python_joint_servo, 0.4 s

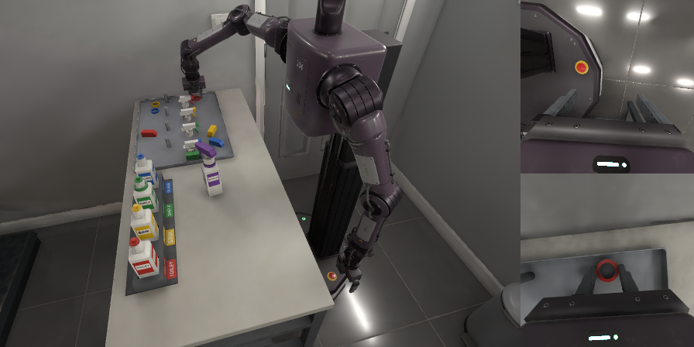R joints 92 74 -125 62 -58 -3 -5, 402 -688 870, -1 -32 -95, -100 4 0, 40. L joints -22 21 -58 34 8 -6 59, -59 280 446, -1 0 -100, 0 100 0, 110. Torso joints 780. Base. Camera 453 742 1625, -20 -70 -69, -96 27 0
right.servo_j([1.614, 1.300, -2.189, 1.090, -1.017, -0.056, -0.095])
right.gripper.move(0.040)
left.servo_j([-0.386, 0.362, -1.009, 0.602, 0.133, -0.099, 1.029])
left.gripper.move(0.110)
torso.move(0.780)
base.move(0.000, 0.000, 0.000)

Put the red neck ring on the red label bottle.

right.servo_j([1.633, 1.311, -2.183, 1.101, -1.037, -0.066, -0.103])
right.gripper.move(0.001)
left.servo_j([-0.386, 0.361, -1.009, 0.600, 0.133, -0.099, 1.029])
